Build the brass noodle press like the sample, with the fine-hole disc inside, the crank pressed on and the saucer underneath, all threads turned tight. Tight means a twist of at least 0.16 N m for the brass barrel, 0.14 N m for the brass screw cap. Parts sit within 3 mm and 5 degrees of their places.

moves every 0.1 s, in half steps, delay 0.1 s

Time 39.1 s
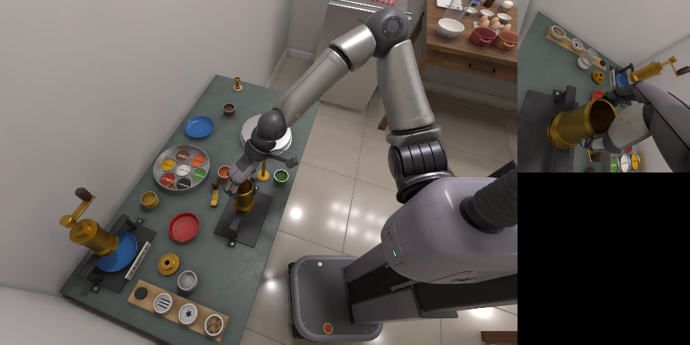C558 R494652332501600499414501449047t510510605i520569606m505570605r491536547e566562370

R500496500502568501500t506521497
R500498500504544501500
R502498501
hold
R501498498500502500500
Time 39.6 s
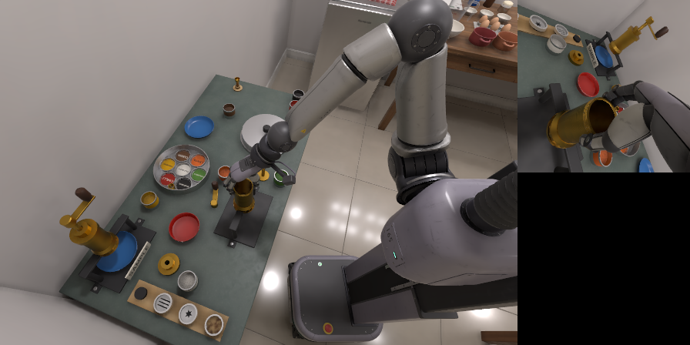C558 R494652333501600500403501478047t513510605i520570606m505570605r491536547e564552349

R501498496
hold
R501500496t501516498i499491499m500492499
Rt501506500i500496500m500497500
Rt500499500i500501500m500501500
Rt500498500i500502500m500502500
Rt500497500i500503500m500503500
Rt500496500i500504500m500504500
Rt500492500i500508500m500508500r500499503
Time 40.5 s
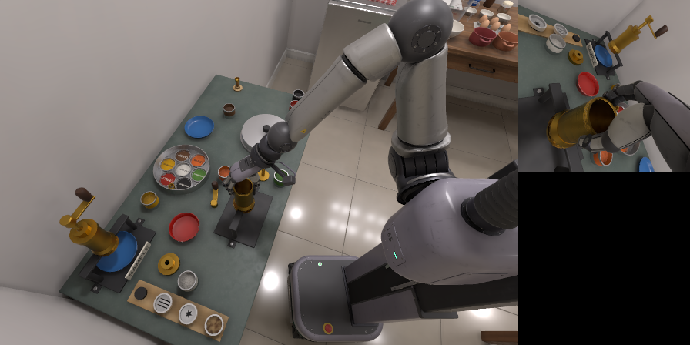C558 R494652332501600500402501478053t513507605i520572606m505572605r491536547e564552349

Ri500506500m500506500r501498505
Rr501498507
hold
R501498498500496500500r500500504
R501498496500472500500
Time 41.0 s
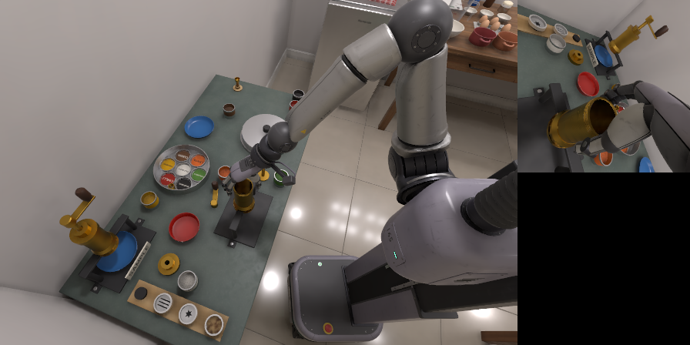C558 R494652332501600500402501478067t513499605i520579606m505579605r492534554e564552349

R500500496500442500500
R500500496500408500500e510598673
R499500497499384502500
R499498502499370502500e489674660
R500498506499366502500
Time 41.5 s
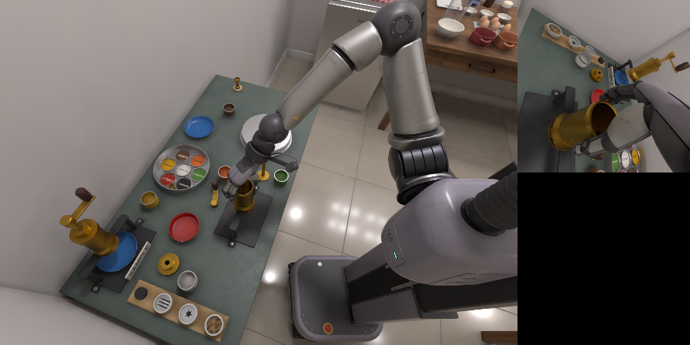C558 R494652331501600500423501436067t513499605i520579606m505579605r492534555e565566373

R499498508499364502500
R501498503499360502500e424578493
R503496499497356501500
R503498497498352499500
R504498495498352499500
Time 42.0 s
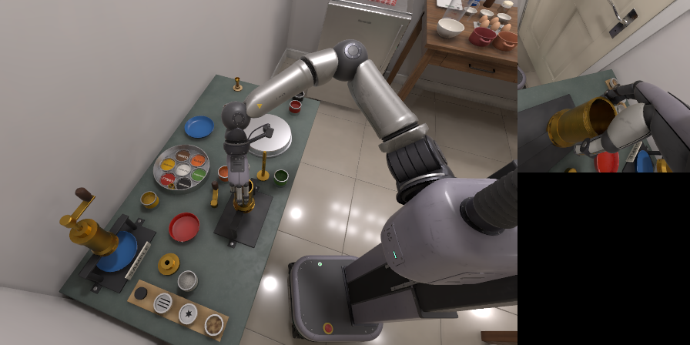C558 R494652333500600501525501403067t513499605i520579606m505579605r492534555e549590380

R502498494498352499500
R502498494500354500500
R503498497501354498500
R503498497501354498500
R503498497501354498500e474480439
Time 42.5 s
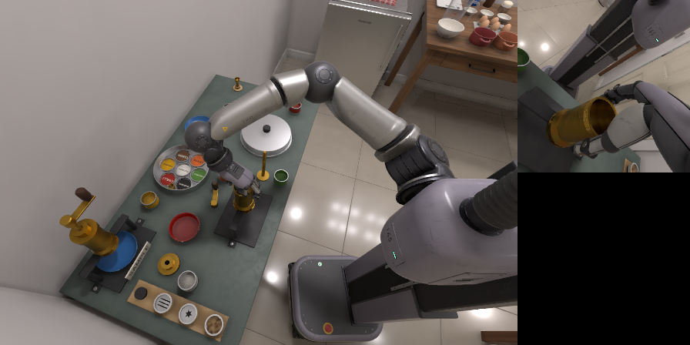C558 R494652332499600500594501467067t513499605i520579606m505579605r492534555e536592366

R503498497502356501500e490452441
R503496497502356501500e507432447
R503496499502356501500
R503496499501354498500
R503498499501354498500e532458516
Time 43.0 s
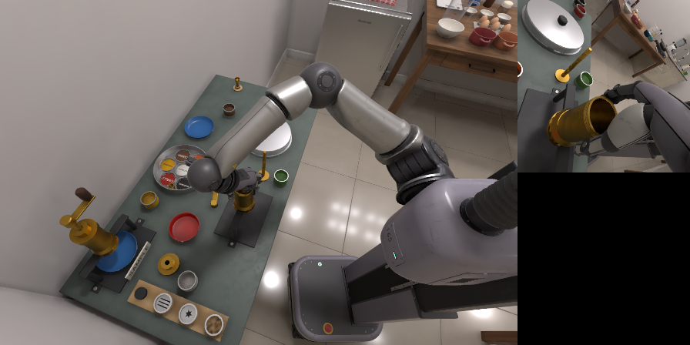C558 R494652332499600500566500575067t513499605i520579606m505579605r492534555e535581355

R503498499500354500500
R503498499500354500500
R503498497500354500500
R501498496500356500500
R501498496500356500500
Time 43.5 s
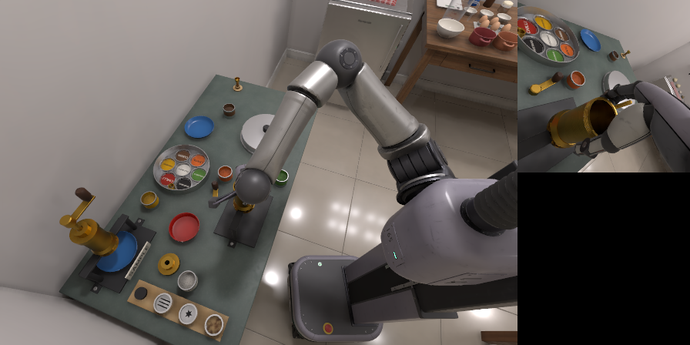C558 R494652332500600499464501593067t513499605i520579606m505579605r492534555e546575366

R501498498502356501500
R503498497501354503500
R503498497501358503500e589570604
R501498496499362502500
R499498497501376503500
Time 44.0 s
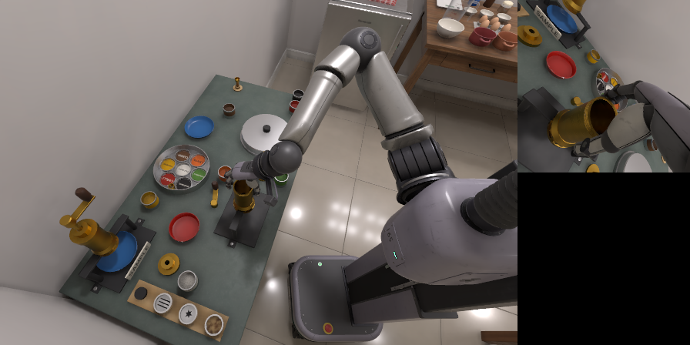C558 R494652332501600500401501514067t513499605i520579606m505579605r492534555e563585387

R499496497500394504500e542552542
R499496497500424504500
R499496497499458502500
hold
hold
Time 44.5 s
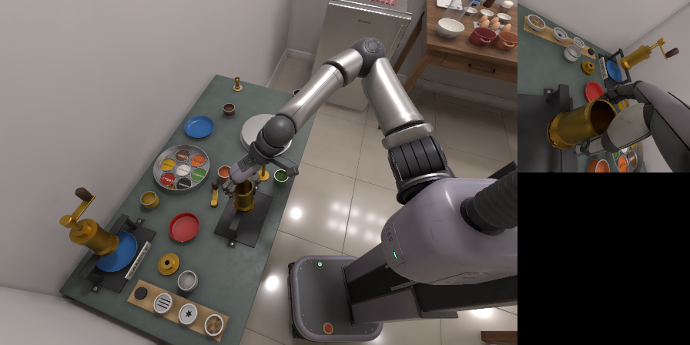C558 R494652332500600500411500454067t513499605i520579606m505579605r492534555e569592392

R501500498
hold
Rt499503500i500496500m500495500
hold
Rm500495500
Rt500502500i500497500m500495500
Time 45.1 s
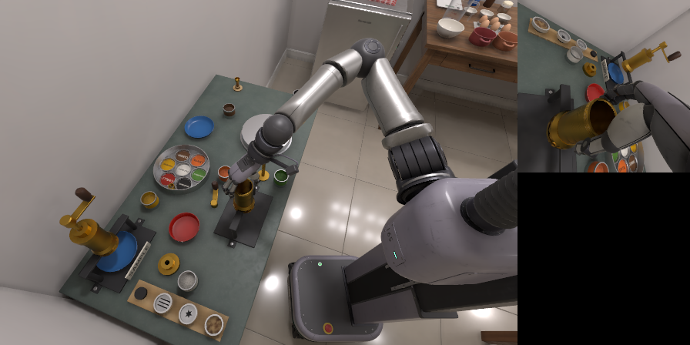C558 R494652332500600500411500453060t512502605i520575606m505574605r492534555e569592392

Rt500502500i500496500m500495500
Rt500502500m500495500
Rt500502500i500496500m500495500
Rt500502500i500496500m501500500
Rt500502500i500496500m500501500
Rt500502500i500496500
Rt500502500i500501500
Rt500502500
Rt500503500
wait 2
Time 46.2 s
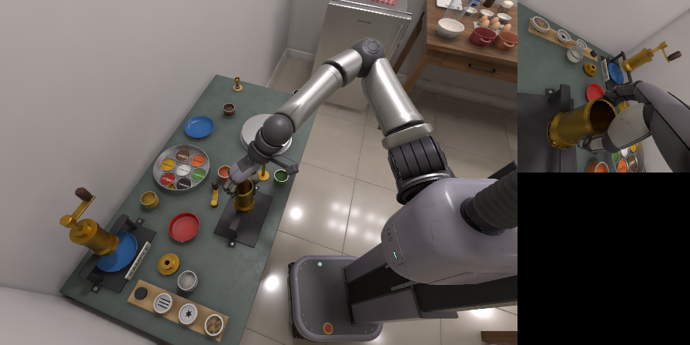C558 R494652332500600500411500453049t513508605i520570605m505571605r492534555e569592392

Rt500499500
Rt500507499i499496499m500495499r500500499
Rt501515498i499492499m500492498r500500497
R501498498500506500500t501520497i499490499m500490498
R501498498500532500500
R501498498500564500500t501521497i499488499m500488498r500500498e486480486
R501500498501598498500t501520497r500500498e466466472
R501500498500622500500r500500498
R501500498502636501500r500500498
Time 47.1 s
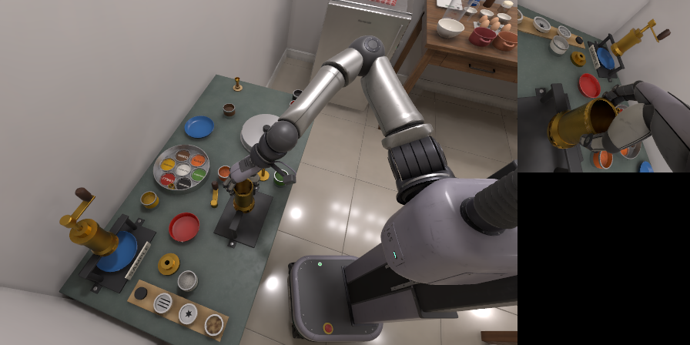C558 R494652332501600500400501491047t512510605i520569605m506570605r492534551e564587388

R501500498501642503500
R501500498501646503500r500500498
R503500499501646503500e415472397
R503498499500644500500
R503500497500644500500i499489499r500501499
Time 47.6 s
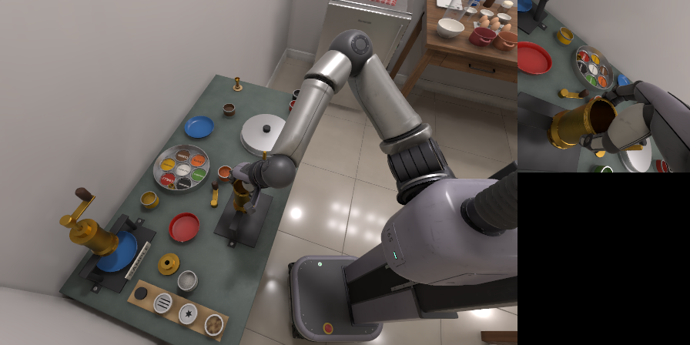C558 R494652332500600500443500583047t513509605i520568605m506569605r492534549e545577368

R503500497500644500500
R503500497500644500500
R503500497500644500500
R503500497500644500500t502521497r500501499e468526465
R503500497500642500500
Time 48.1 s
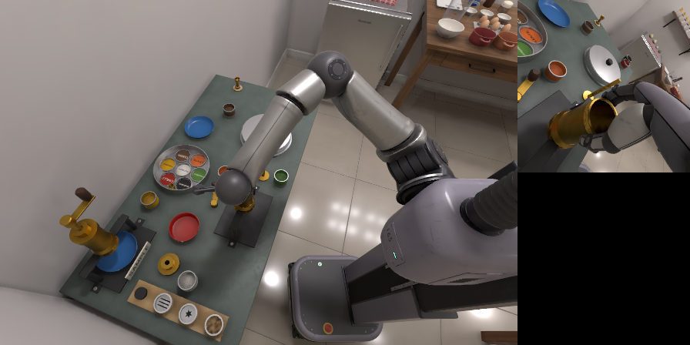C558 R494652332500600500546500589047t513509605i521568605m506569605r492535548e535581355

R503500497500642500500
R503500497498644499500
R501498496498644499500
R501498496500644500500
R501500496500644500500e530516569
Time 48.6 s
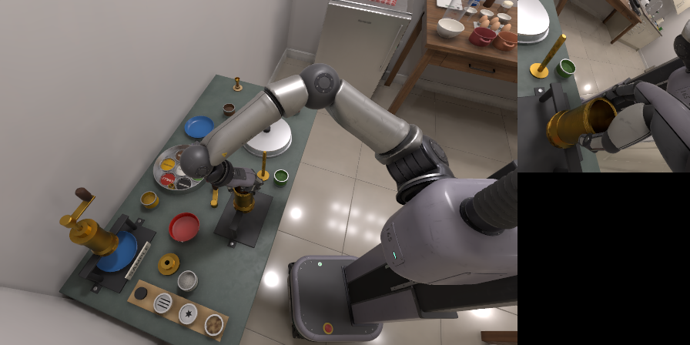C558 R494652332500600500600500503047t514509605i521568605m506569605r492536547e534586359

R501500496500644500500e547532597
R501498498498644499500e563534609
R501498498498644499500
R501498498500644500500
R501498498500644500500
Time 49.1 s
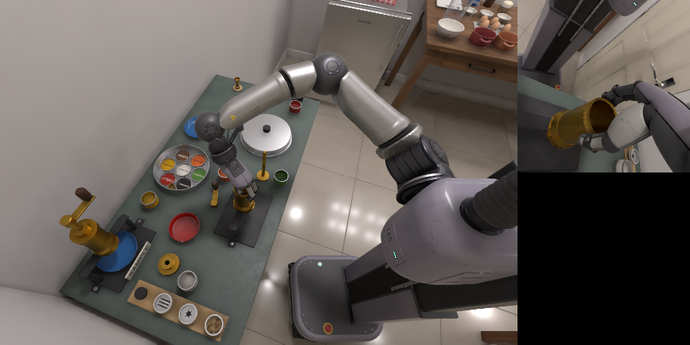C558 R494652332500600500551500414047t514509605i521568605m506569605r492536547e547590379

R501498498500642500500
R501498498497636501500
R501498496497624501500t500521496
R501498496497604501500
R501498496499586502500
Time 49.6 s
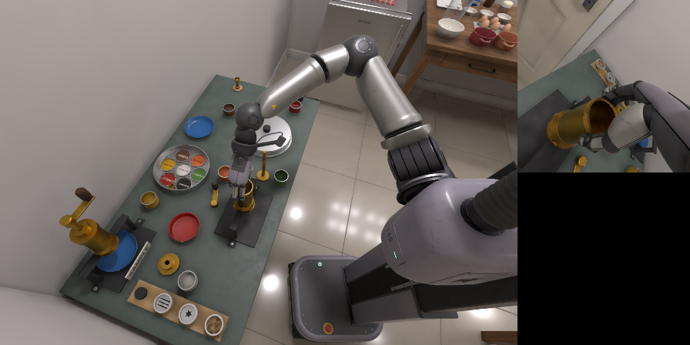C558 R494652332501600500455501411047t512509605i521568605m506569605r492536547e564584387

R499498497500574500500e518400441
R499498497500568500500t506522497i498491499
R498498499500566500500e496382381
R500498500500560500500t510522497
R499498502502544501500
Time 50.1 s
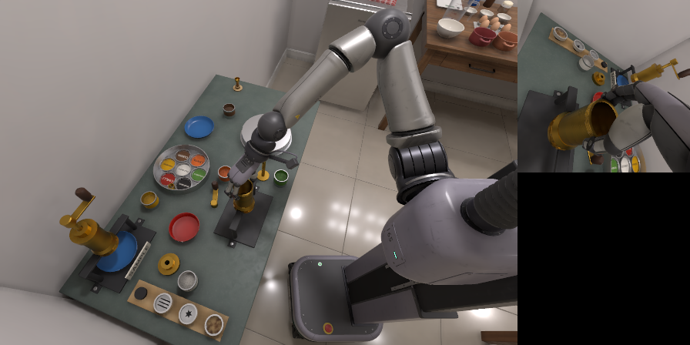C558 R494652332500600499416500445046t505509604i522567605m506569605r492536547e565562369

Rt515522497m498488498
hold
Rt516522497i497490499m498489498
hold
Rt515521497
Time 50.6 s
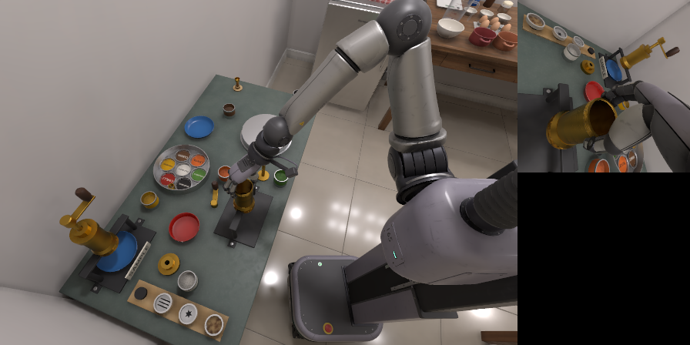C558 R494652332500600500410500457046t507510604i522568606m505569605r492536547e565558362

Rt507510499i498495499m500495499
Rt499500500i501500500m501500500
Rt500498500i500502500m500502500
Rt500497500i500503500m500503500
Rt501497500i500504500m500504500
Rt503492500i500508500m500508500r500499502
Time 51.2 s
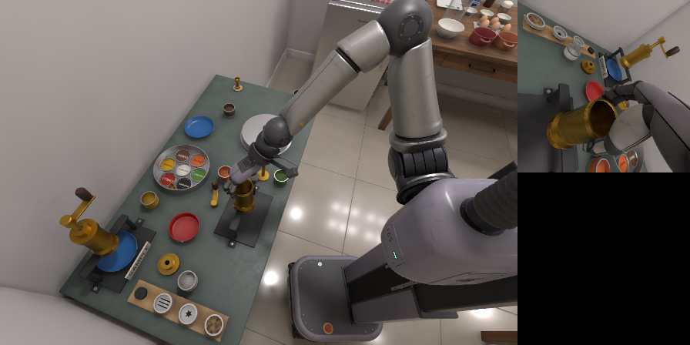C558 R494652332500600500409500458053t506506604i522571605m505572605r492536547e565557362

Rt504491500i499510500m500509500r500499504
Rt505493501r500499505
Ri498504500m500503500r500499505
Rr500499504
Rt502500500r500499503
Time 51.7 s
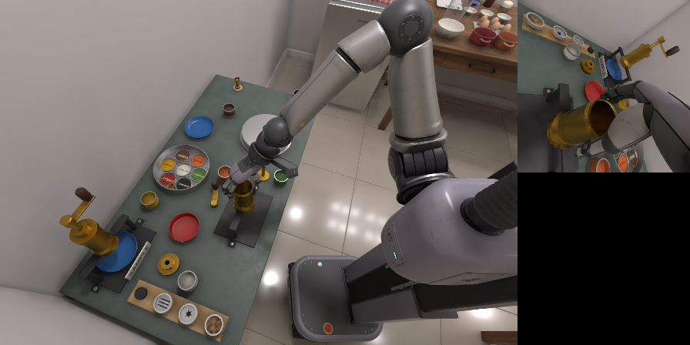C558 R494652332500600500409500458070t511498605i521581606m505581605r492534553e565557362

Rr500500502
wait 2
R501496498
R501486498500494500500t500509500i500492500m500491500
R501472498500488500500t500512500i500489500m500488500
R501460498500468500500t500511500i500490500m500488500
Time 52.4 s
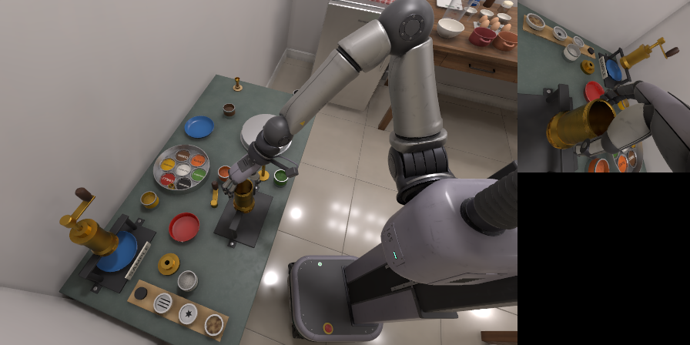C558 R494650332500600500410500456058t513504605i520575606m505574606r492534555e566558364

R501454498500448500500t500511500i500490500m500488500
R493454506500424500500t500498500i500489500m500497500e510608621
R487458517500404500500t500497500i500489500m500502500e485638612
R482468525500390500500t500504499i500498499m500497499e460638579
R481478533500384500500t501515498i499498499m500492498r500500498
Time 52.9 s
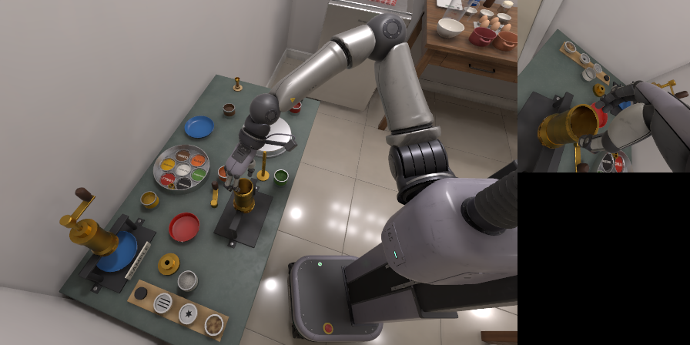C558 R492642334500600501448501414044t513508605i520560606m505568606r492534555e566580386

R482486536500380500500t500506500i500498500m500494500r500500501
R484488530498378499500t500504500m500496500r500500501e415534464
R485490529498376499500t499502501m500497501r500500501e408530448
R486492531498376499500
R489496534498376499500t500501500i500498500m500499500
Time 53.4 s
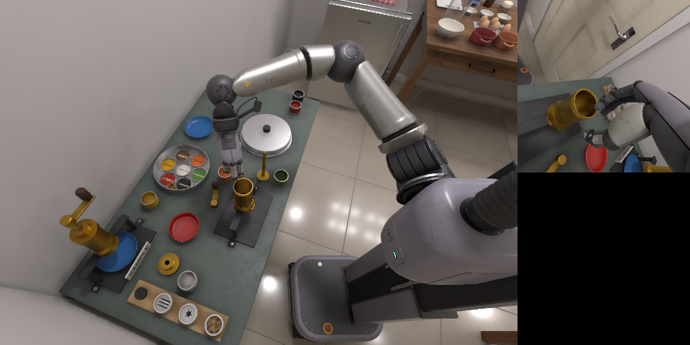C558 R488639342500600501534501406028t513518605i520559606m505559605r492534556e549589379

R492498533500376500500t501509498i499495499m500495499r500500499
R494498534500378500500t500502500i500500499m500499500r499500500
R496498533502378501500t500501500i500501500r500500501e451496430
R500500534502378501500r500500501e468472432
R501500537502376501500m500501500e484456441
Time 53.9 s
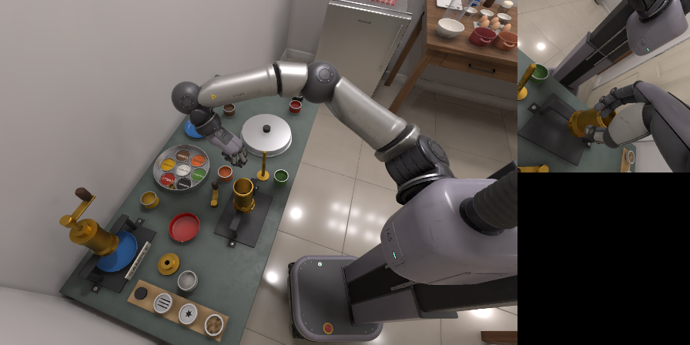C558 R486640349500600499595500470023t513521604i520558605m505557605r492534556e536590364

R505500538502376501500e501454464
R509502538502378501500e515464495
R514504537502378501500
R515506534502378501500
R518506530502378501500
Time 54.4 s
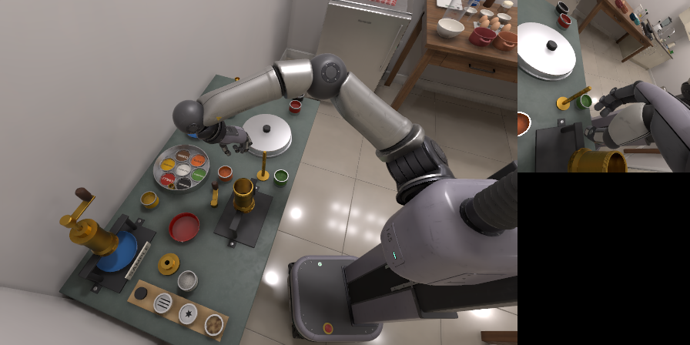C558 R488641358500600500583501556024t513521604i520558605m505558605r492534556e539582363

R522508527502378501500
R524510526500378500500
R528510523500378500500
R528512521500378500500
R530512518502378501500
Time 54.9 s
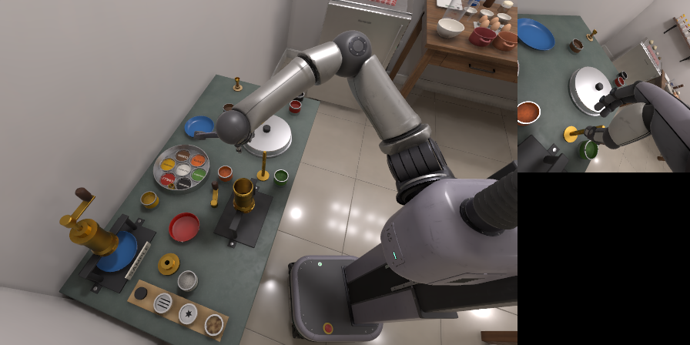C558 R492643364500600499515501599024t513521604i520558605m505558605r492534556e551578374

R530512516502378501500
R533514515502378501500
R532514512502384501500
R529514507502390501500e608670577
R529516502502392501500e595710553
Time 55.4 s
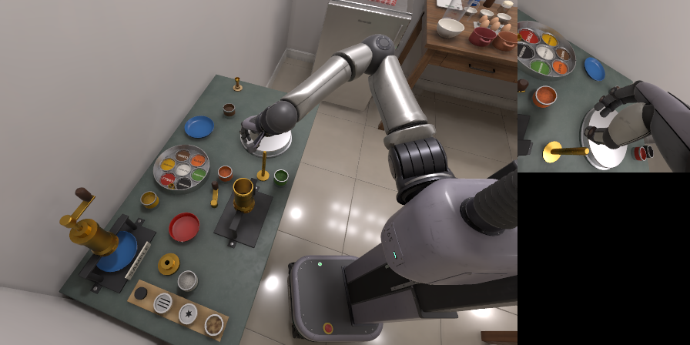C558 R500646368500600499427500568024t513521604i520558605m505558605r492534556e578597397

R532520506502392501500e594712523
R539524515502400501500e591672496
R543528516502414501500e581624484
R538530512502434501500e563582481
R529532507502458501500
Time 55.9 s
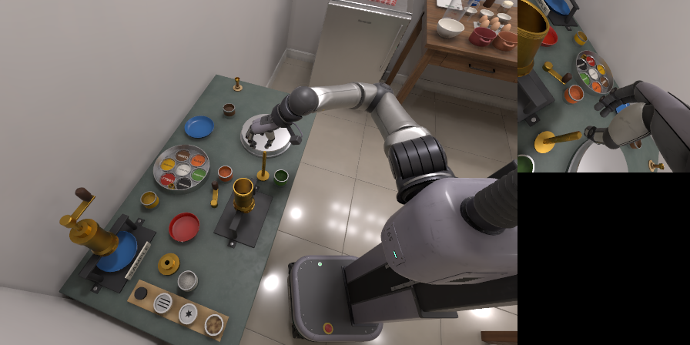C558 R507652370500600499400500506024t513521604i520558605m505558605r492534556e596632397

R518526503502476501500
hold
hold
hold
hold
R498510499499500497500
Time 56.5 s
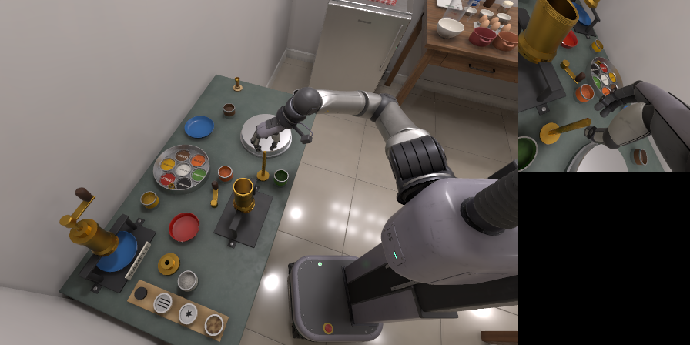C558 R510655370499600500400499495024t513521604i520558605m505558605r492534556e600636396

R496522499
R496536499
R497544497
R499550497
R501550498
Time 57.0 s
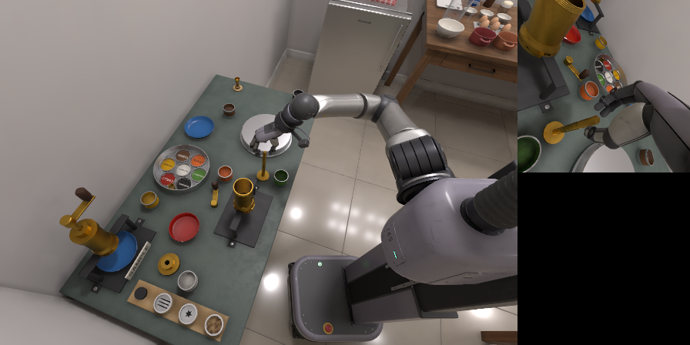C558 R509663370500600499400500495024t513521604i520558605m505558605r492534556e601637395

R501544498
R501536498
R499522497
R499512497
hold
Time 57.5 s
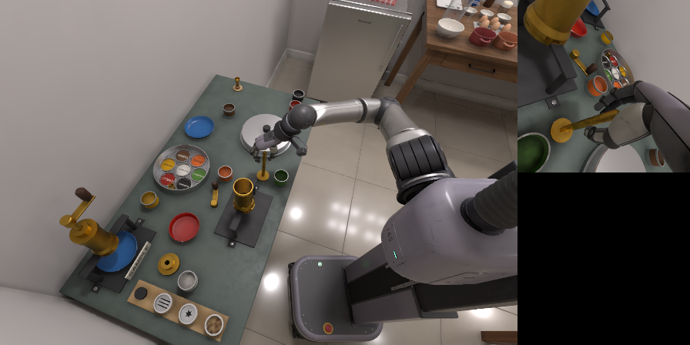C558 R509670370500600499400500495024t513521604i520558605m505558605r492534556e602638395

hold
R501498498
hold
Rt500505500i500495500m500495500
hold
Ri500494500m500495500
Rt500504500i500494500m500495500
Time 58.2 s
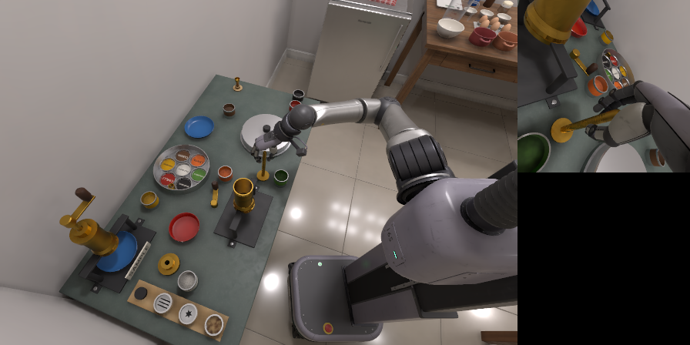C558 R509670370500600499400500495015t513525604i520553606m505553605r492534556e603638395

Rt500504500i500494500m500495500
Ri500494500m500495500
Rt500504500i500494500m500495500
Rt500499500i500494500m500495500
Rt500502499i500498499m500499499
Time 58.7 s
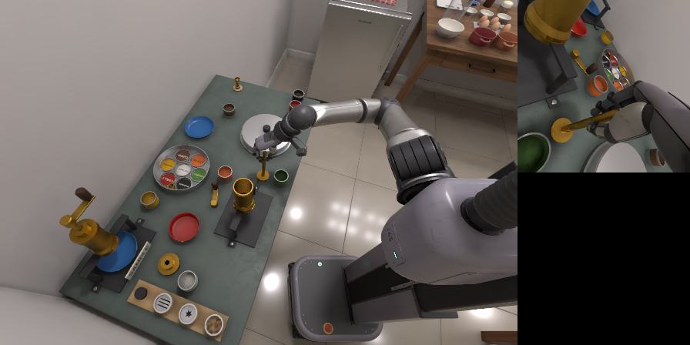C558 R509670370500600499400500495006t513528605i520546606m506548606r492534556e603638395

Rt500508498i499496498m500497498r500500498
Rt501515495i498495497m499496497
Ri499497498r500500497
Rt502511496i499499498
Rt502510497r500500498
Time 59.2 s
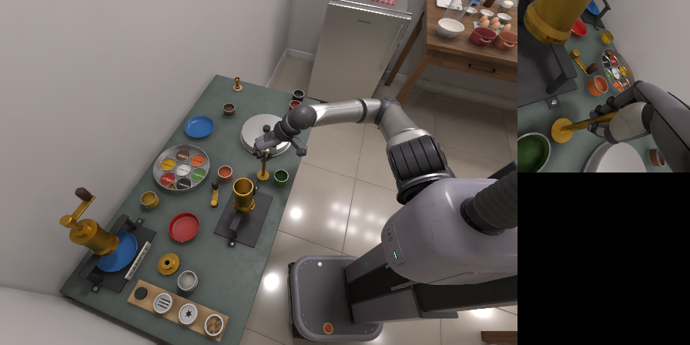C558 R509670370500600499400500495004t512529604i520544606m505547605r492534553e603638395

Ri499498498r500500498
Ri499496498r500500498
hold
Ri499495498r500500498
Rt500509497r500500498
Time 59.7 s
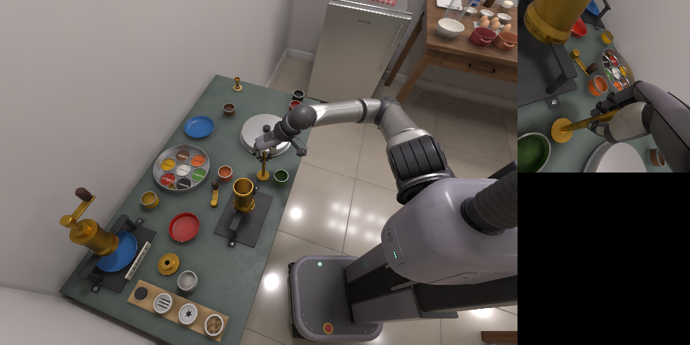C558 R509670370500600499400500495004t513530604i520545605m505547605r492534551e603638395

hold
R499498497t500510497m500495498r500501498
Ri499495498
hold
R498498499m500494497r500501499
Rt500511496
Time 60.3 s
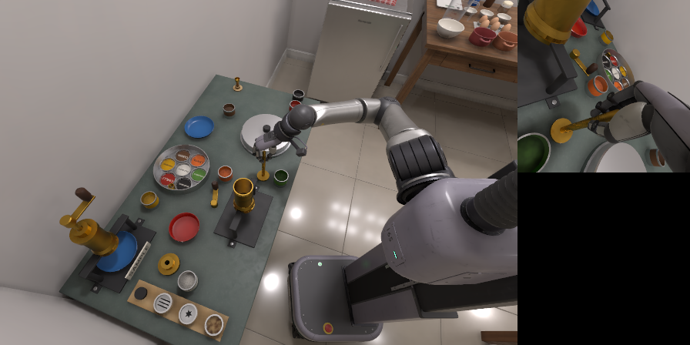C558 R509670370500600499400500495003t513530604i520545605m505547605r492535548e602638395

hold
hold
R499486497i499494498
R500472496t500512496m500493497
R498442495
R497414490e475480510
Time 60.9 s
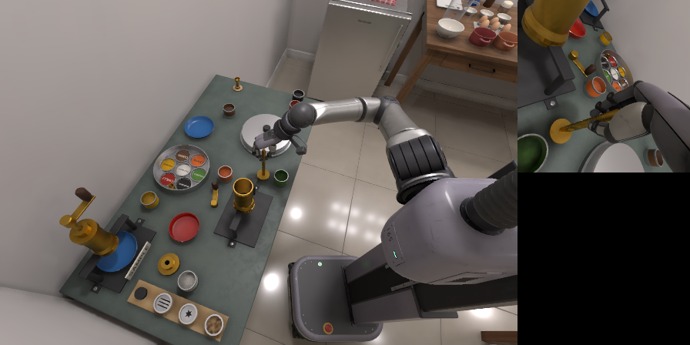C558 R509666370500600499400500495003t513531604i520544605m505548605r492536547e601637395

R493386478501498498500
R487368465501496498500e447428523
R481362448500494500500e438398522
R475364435500492500500e432386515
R473368426500490500500
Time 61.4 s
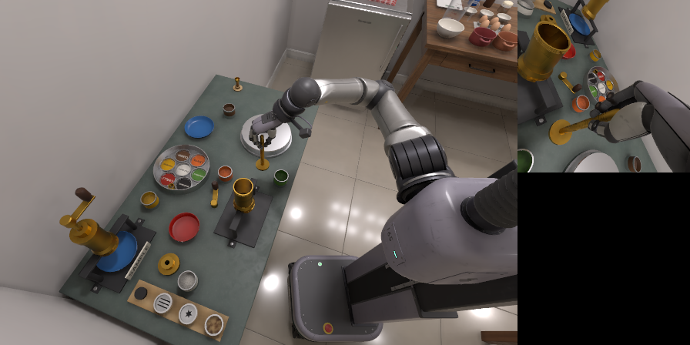C558 R506640363501600499400501492002t513531604i520544605m505548605r492536547e590621399

R469374418500490500500
R466380410500492500500e436362478
R464390403500492500500
R463412399500492500500
R464438403499492502500
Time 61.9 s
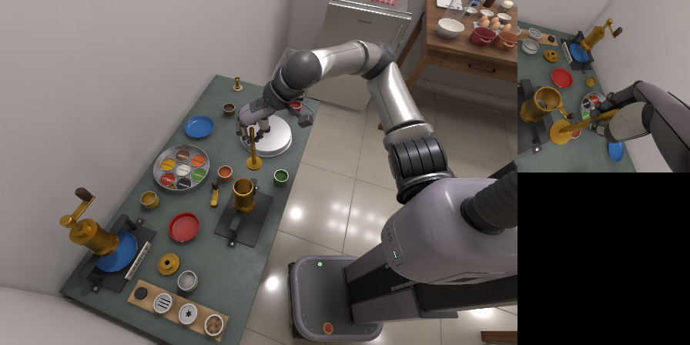C558 R498615344501600500401501486002t513531604i520544605m505548605r492536547e576592395

R471478418
R480512441
R487532465500498500500
R494534483
R499524491
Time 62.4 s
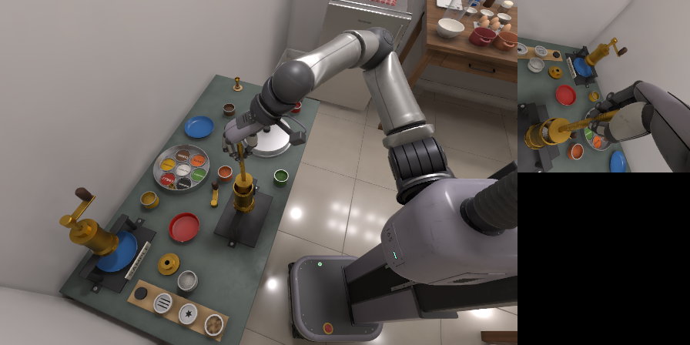C558 R493616333501600500401501483002t513531604i520544605m505548605r492536547e569584389

hold
Rt501511496i498496498m500492496
hold
hold
Rt501512496m500494497r500498500
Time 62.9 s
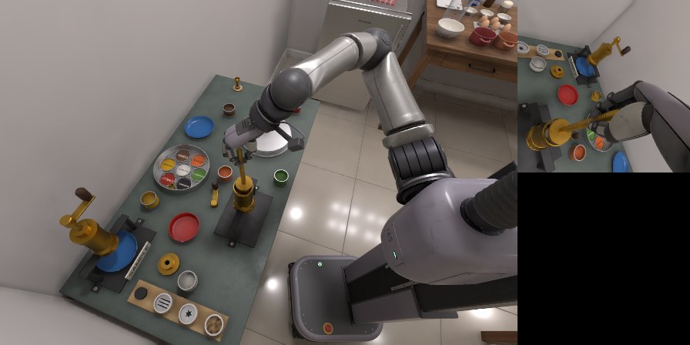C558 R493618332501600500401501483003t513531604i520544605m505548605r492536547e569585389

hold
hold
Rr500499501
Rt501511496r500499501
Rm499495498
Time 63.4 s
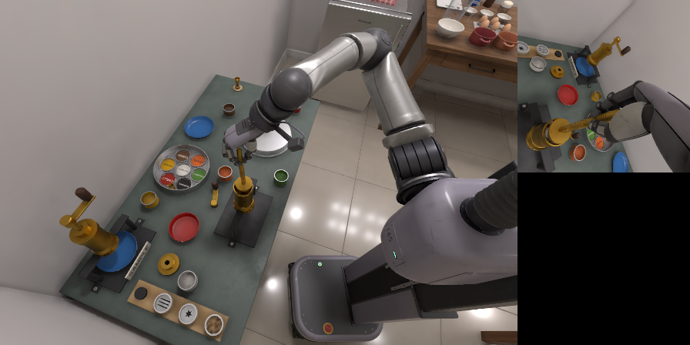C558 R493618332501600500401501483003t513531604i520545605m506549605r492533548e569585389

hold
hold
hold
hold
hold
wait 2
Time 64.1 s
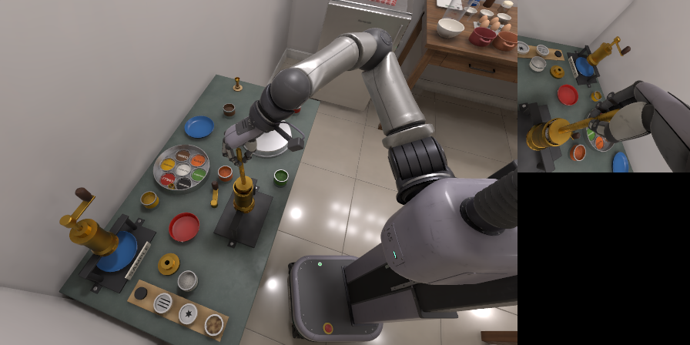C558 R493618332501600500401501483003t513531604i520545605m505549606r492533548e569585389

R505500498500500504500
R508504497501500509500
R510508495503500510500
R508510497503500510500
R506512496
R503514497
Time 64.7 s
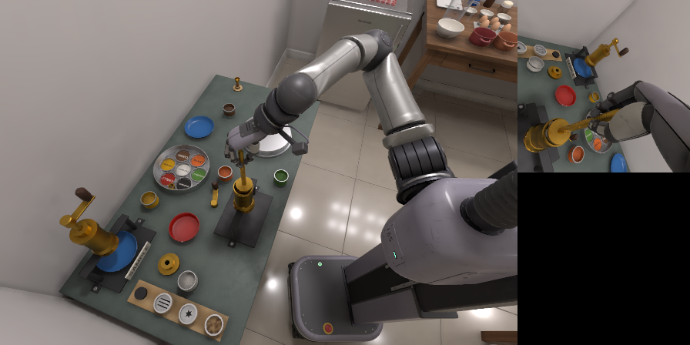C558 R494620332495600501402496483003t513531604i520545605m505549606r492533548e570587391

R501514498
R501512498
hold
hold
hold
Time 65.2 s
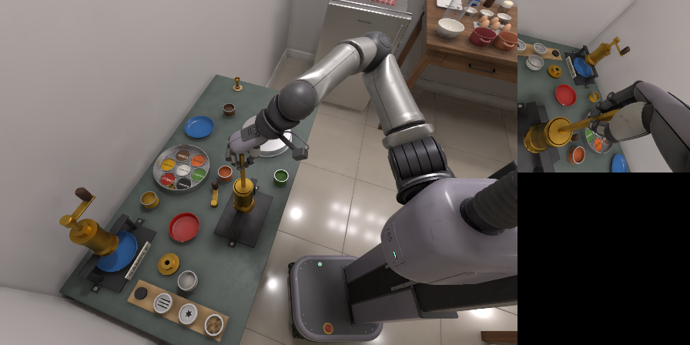C558 R494623332495600501402495483003t513531604i520545605m505549606r492533548e570588391

hold
R501508498
R501520498
R501542498
R501560496502500501500
R501570496
